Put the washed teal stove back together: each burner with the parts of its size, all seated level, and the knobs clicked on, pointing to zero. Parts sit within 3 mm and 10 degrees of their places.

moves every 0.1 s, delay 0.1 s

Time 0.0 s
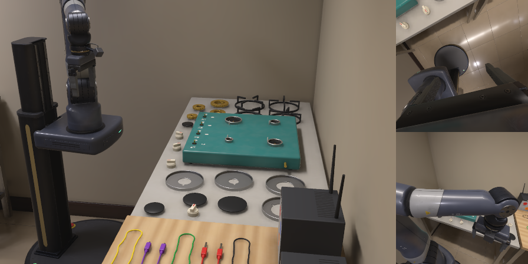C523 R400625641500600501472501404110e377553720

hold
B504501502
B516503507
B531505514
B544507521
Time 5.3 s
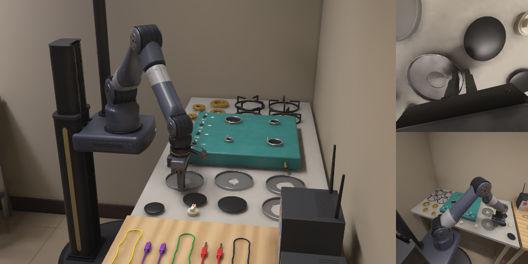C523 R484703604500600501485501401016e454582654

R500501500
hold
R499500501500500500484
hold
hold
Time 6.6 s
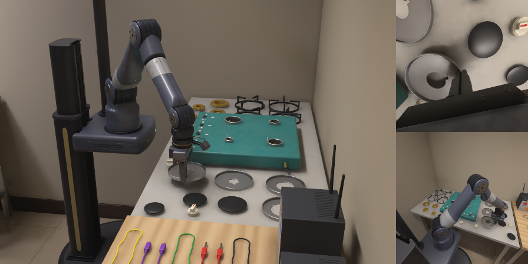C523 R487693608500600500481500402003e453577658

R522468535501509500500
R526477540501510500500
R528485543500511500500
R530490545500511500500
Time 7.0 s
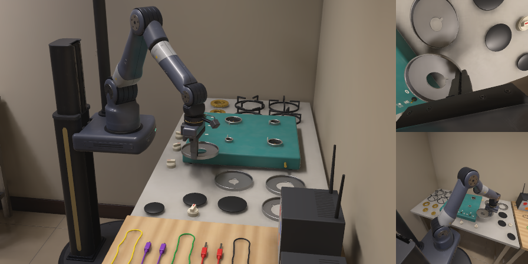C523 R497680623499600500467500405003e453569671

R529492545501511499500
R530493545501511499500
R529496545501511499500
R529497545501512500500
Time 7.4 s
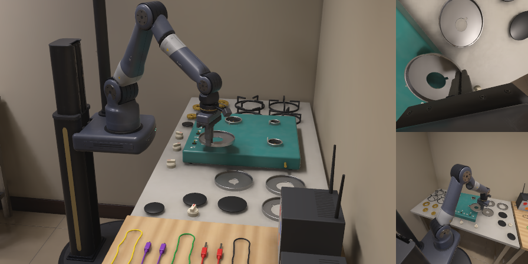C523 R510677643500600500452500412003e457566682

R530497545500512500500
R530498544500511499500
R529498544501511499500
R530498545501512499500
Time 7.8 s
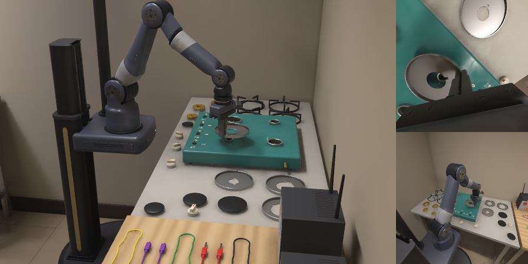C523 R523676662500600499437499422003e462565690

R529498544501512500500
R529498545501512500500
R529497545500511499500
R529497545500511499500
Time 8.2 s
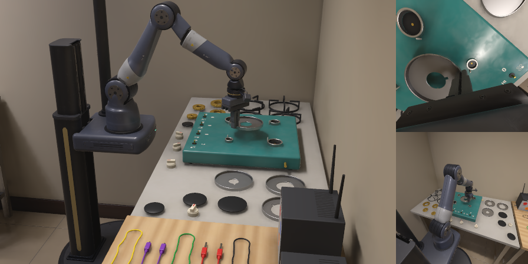C523 R537676682499600499424499435003e469568698

R529498545501512500500
R529498544501512499500
R529497544501511499500
R529497544501511499500
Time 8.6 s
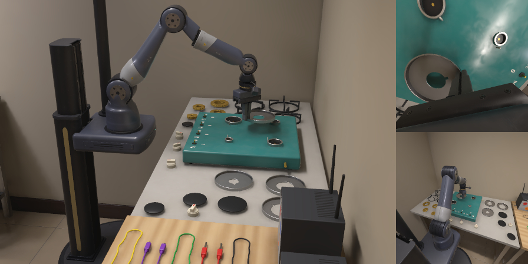C523 R550675702499600499414499449003e476572706

R527498542500511500500
R522498534500509500500
R515498523501506499500
R507498511501503499500
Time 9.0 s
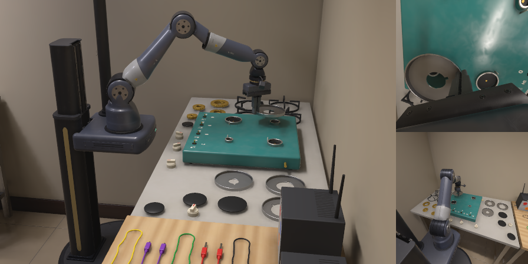C523 R561675718499600499407498462003e484579714

hold
hold
hold
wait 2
R498499498
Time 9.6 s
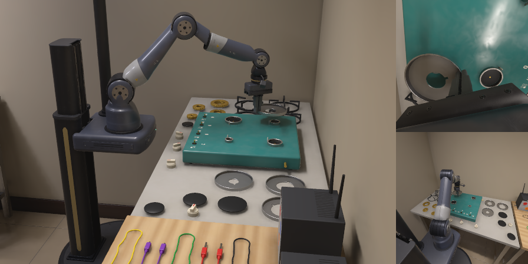C523 R562675720499600500407499464003e486580715

hold
hold
hold
R505502493500500499500
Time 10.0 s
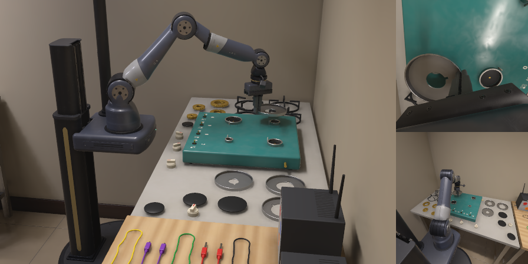C523 R562675720499600500407499464003e485580715

R511505488
R510510489
R506512493
R502513497500499499500
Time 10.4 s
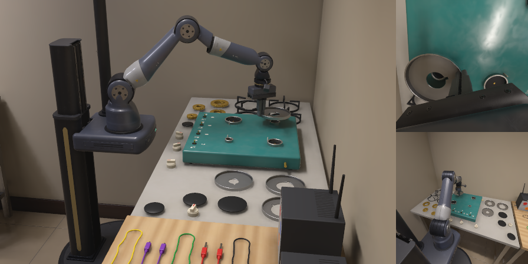C523 R566678716499600500407499464003e488583713

R500511499
R499511500
R499511500
R500511499
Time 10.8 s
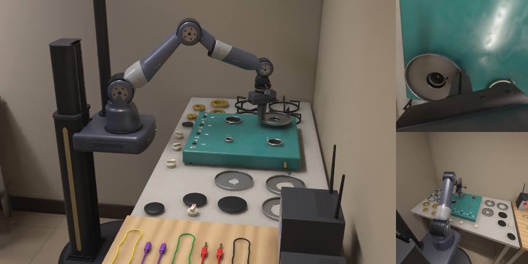C523 R566684716500600500407500463003e491586713

R499510499
R499506499
R499502500
hold
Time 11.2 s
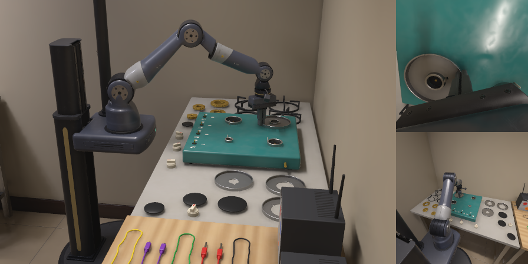C523 R566688715500600500407500463003e492588713

hold
R499499499500500500510
hold
hold
R499499500
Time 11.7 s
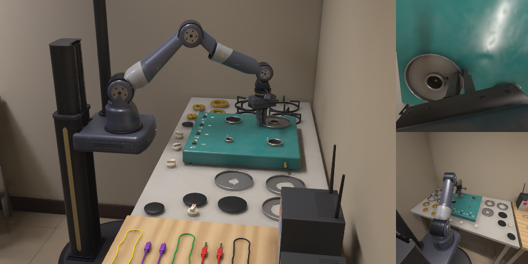C523 R566688715500600500407500463013e492588713

hold
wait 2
R499489498
R499479494
R499476479
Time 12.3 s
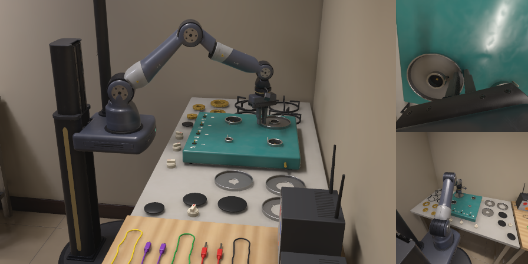C523 R567685715500600500407500463013e492587713

R501480461500500500503
R502488449
R501496446
R501499444
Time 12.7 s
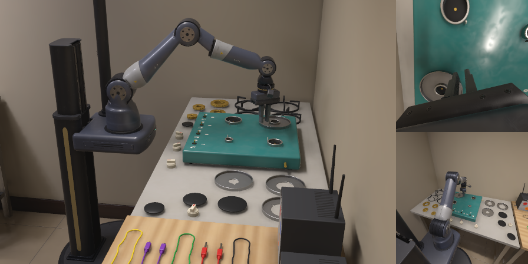C523 R567678698500600500407500463016e490585706

R501499446500501500500
R501499446
R501500447
R501502458
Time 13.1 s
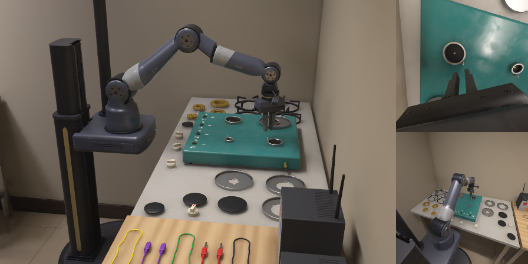C523 R568678674500600500407500464016e491589695

R500503472
R500502487
hold
hold
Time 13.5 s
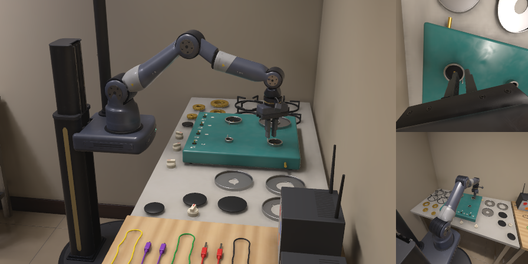C523 R569680664500600500407500464016e492593688

hold
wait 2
R500499501
hold
R499499501
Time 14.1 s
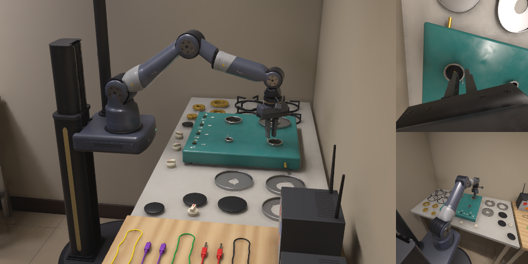C523 R569679664500600500407500464016e492593688

hold
hold
B500499500
B500493500
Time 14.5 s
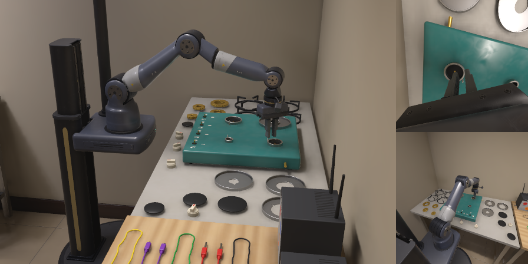C523 R569679664500600500407500464016e492593688

B500481500
B500468500
B500456500
B499447499
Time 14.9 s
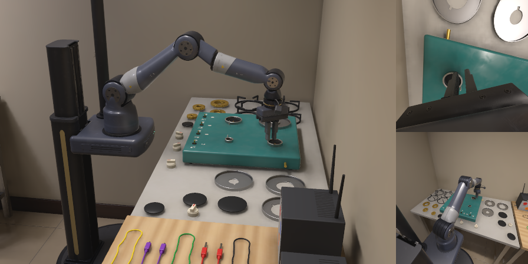C523 R567679655500600500407500464016e491593681

B499441499
B500438500
B500438500
B500442499
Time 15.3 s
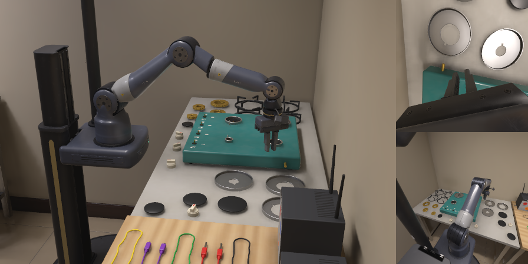C523 R563679629500600500407500464016e487593656

B500447499
B500456500
B500468500
B500481500
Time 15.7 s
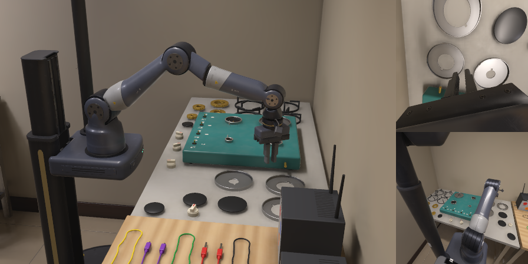C523 R560679607500600500407500464016e484593633

hold
hold
hold
hold
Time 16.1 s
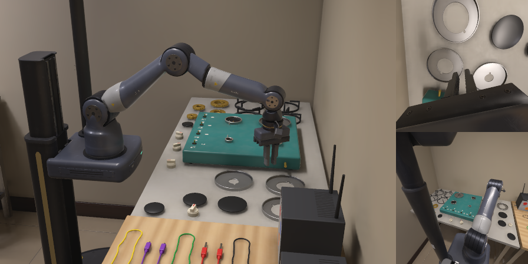C523 R559679605500600500407500464016e483593628

hold
R499507500
R499517500
R499529499
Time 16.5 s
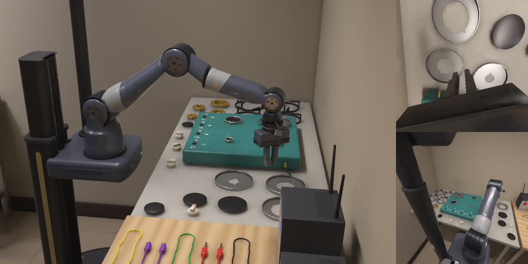C523 R559682604500600500407500464016e483593628

R499537499
R499533499
R499522499
R499510499
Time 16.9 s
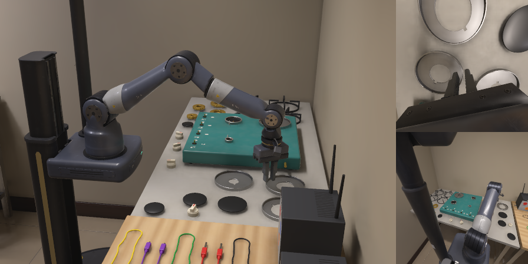C523 R559696604499600500407500464016e486599627

hold
hold
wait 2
R500505501
R501511501
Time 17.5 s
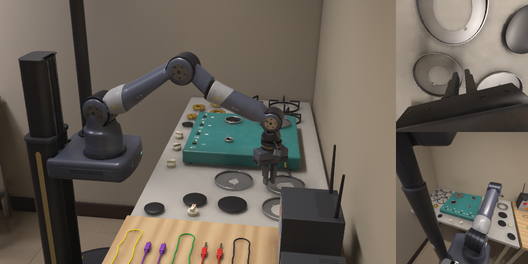C523 R559697604500600500407500464016e487600627

R500512501
R499511500
R499508500
R499504500
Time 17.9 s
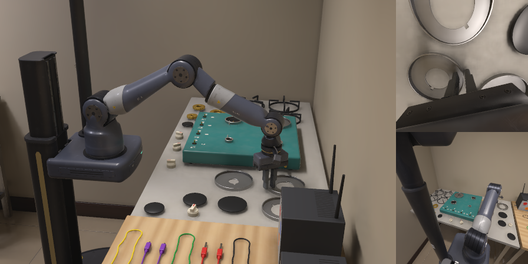C523 R560702604500600500407500464016e488603627

hold
hold
R500499500500500500484
hold
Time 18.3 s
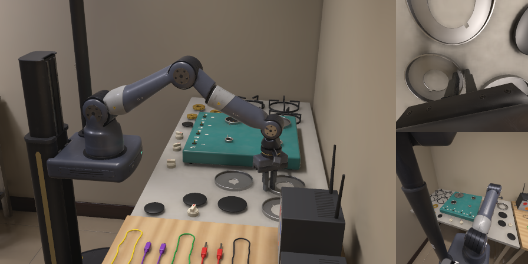C523 R559704604500600500407500464016e489604627

hold
hold
hold
hold
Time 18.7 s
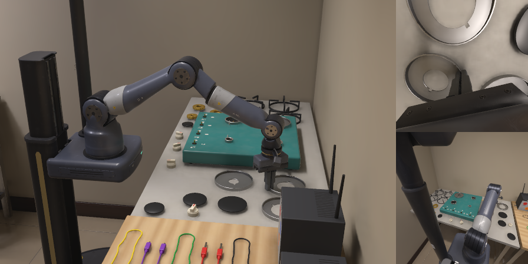C523 R560704604500600500407500464002e489604627

R499489500
R499477500
R499463502501498500500
R500455505501496500500
